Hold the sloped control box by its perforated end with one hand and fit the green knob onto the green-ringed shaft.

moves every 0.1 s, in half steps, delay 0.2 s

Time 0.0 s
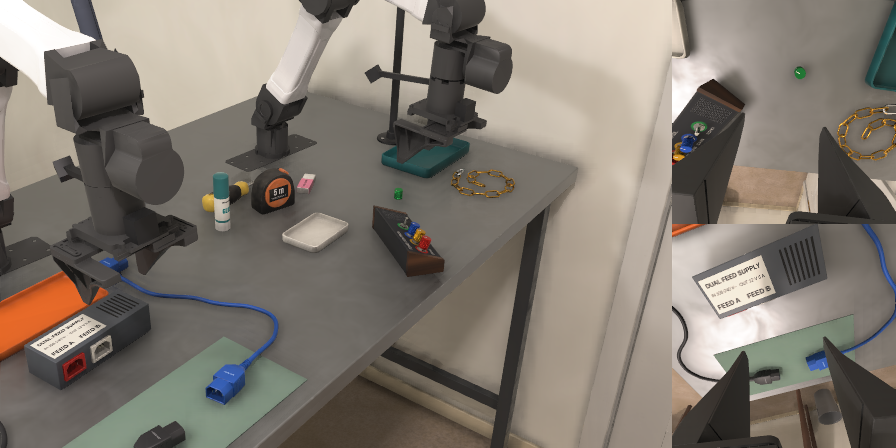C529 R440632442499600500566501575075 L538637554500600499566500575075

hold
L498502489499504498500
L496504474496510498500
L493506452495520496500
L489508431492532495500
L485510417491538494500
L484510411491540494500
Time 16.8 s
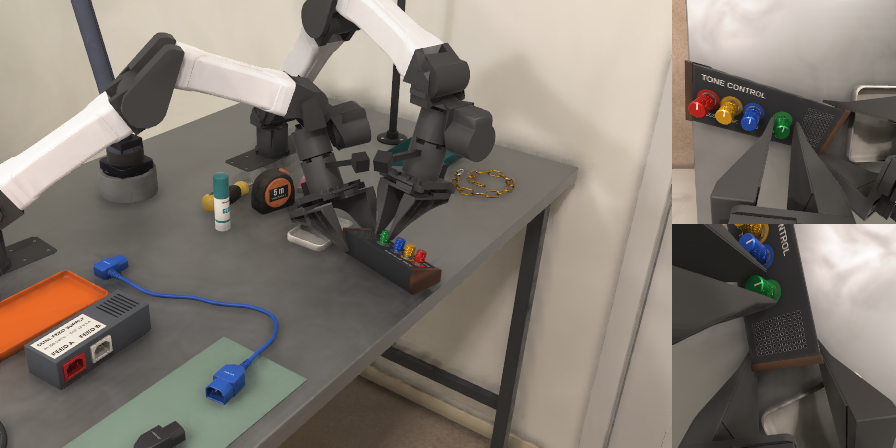C529 R517658513530583452422492438059 L524647508479594474429504570021

R504506514 L570440548498500497524
R506506517 L568452547496500498500
R507504519504498502516 L554464537
L534478524499500498500
R509498514
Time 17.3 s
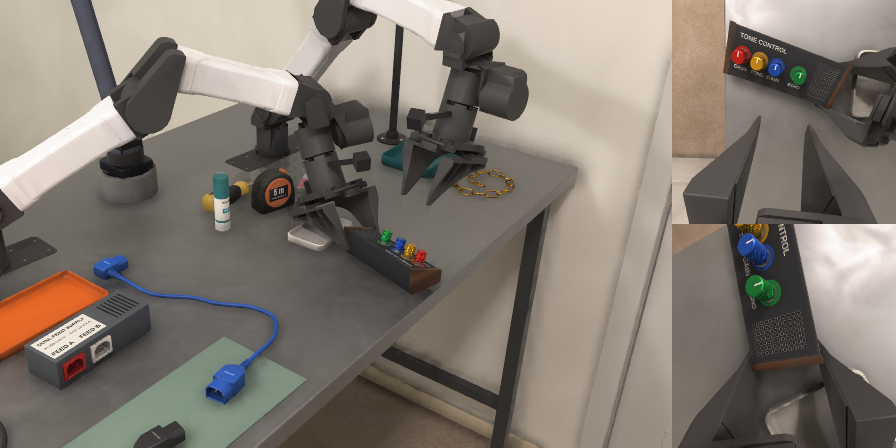C529 R517659515527583452421491439068 L537636517482594472429507570045

hold
R504502507503498498500 L501502502
R507502507505498497500
R511504510510500494500
R521498518516502485500
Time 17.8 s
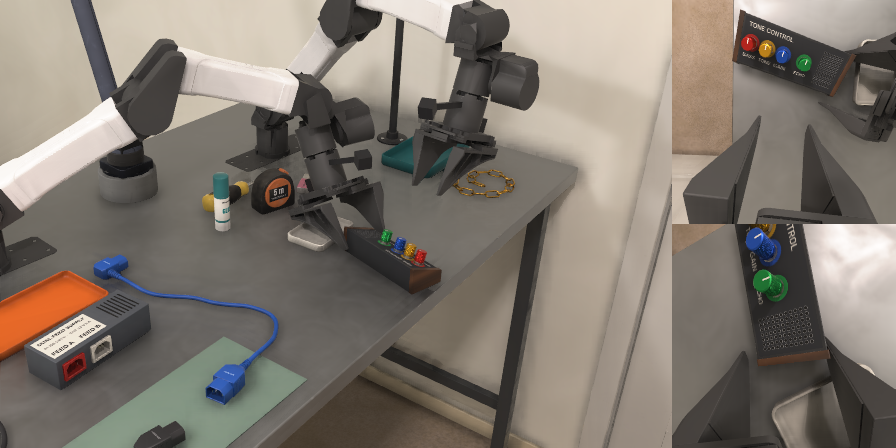C529 R519657516531583453421494438075 L539634518482594472429508570045

R529494524523504476500
R539490528527506471500
R542490528528504470500
R539490528525504472500
R532488525521502477500
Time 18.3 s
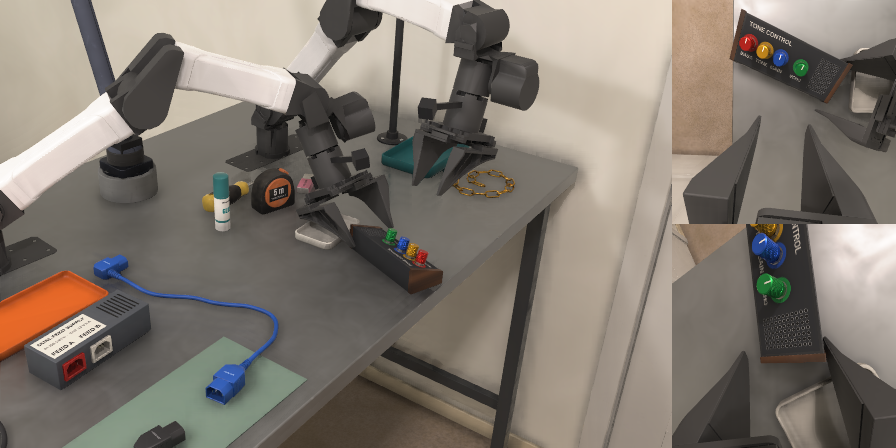C529 R524655519541583462419514443075 L539634518482594472429508570045

R521482522
R510470527511498488500
R495458529
R483448532506498491500
R467440523
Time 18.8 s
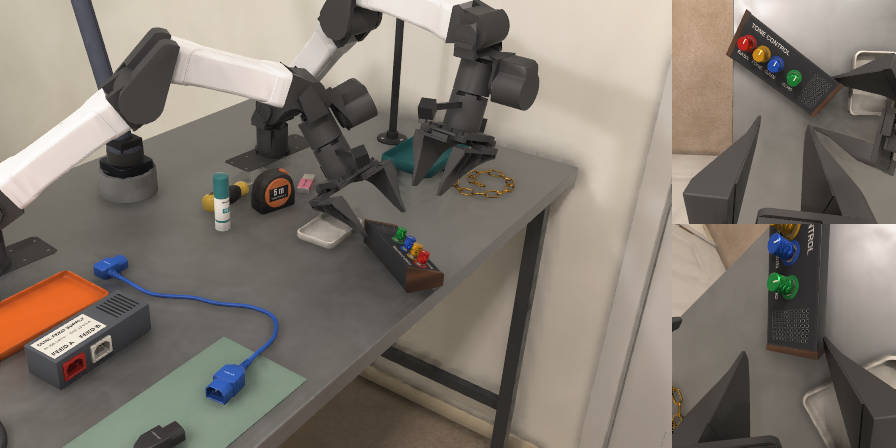C529 R526651523549581469421527446075 L539634518482594472429508570045

R453438508
R440440491
R431442477
R438454473
R453466478
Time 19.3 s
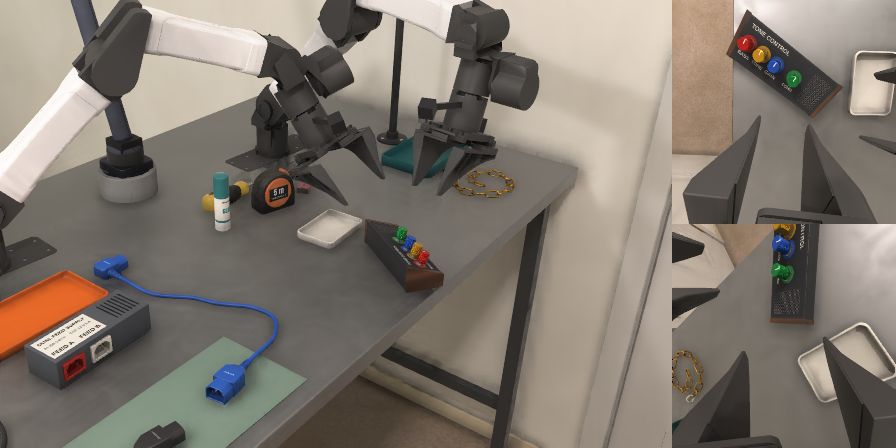C529 R516636524552580471422531445075 L539634518482594472429508570045

R474478488
R489490493500502500500
R496494498
hold
hold
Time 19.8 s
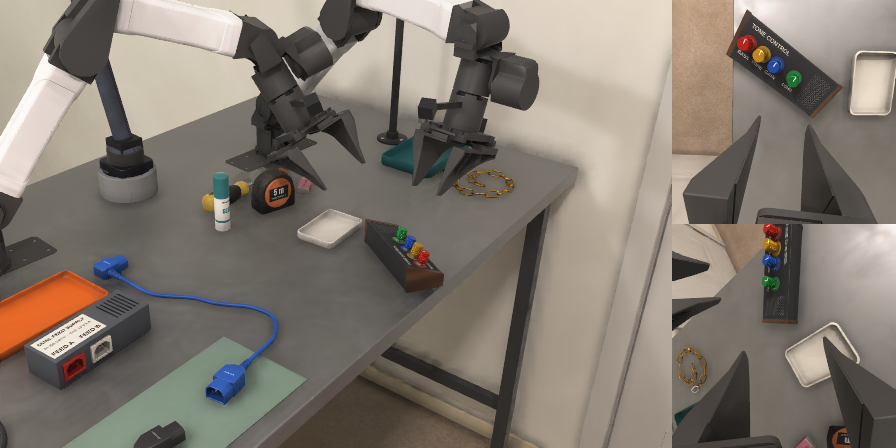C529 R510632522551581471422530446075 L539634518482594472429508570045

hold
hold
hold
hold
hold
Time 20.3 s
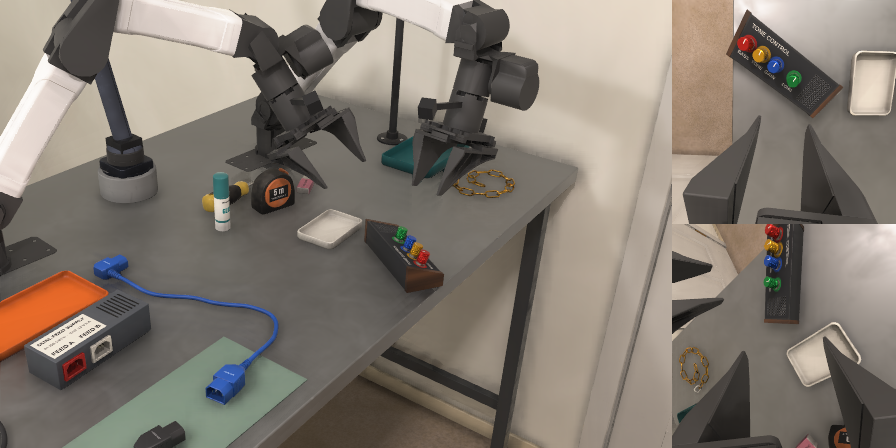C529 R510632522551581471422530446075 L539634518482594472429508570045

hold
hold
hold
hold
hold
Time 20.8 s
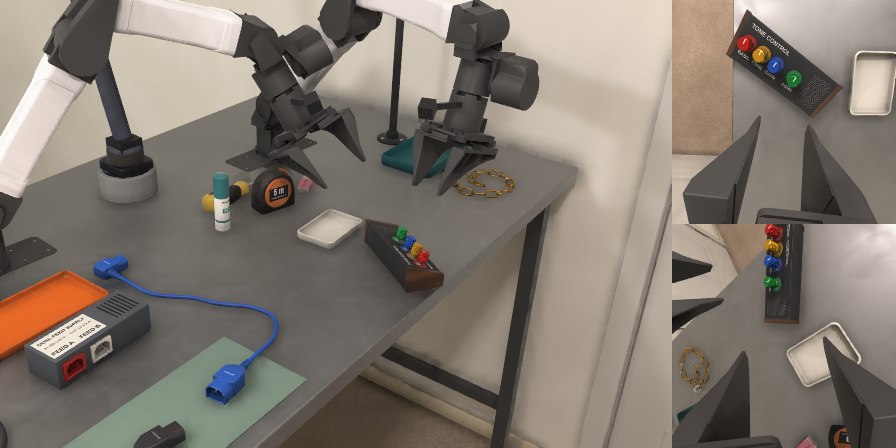C529 R510632522551581471422530446075 L539634518482594472429508570045

done
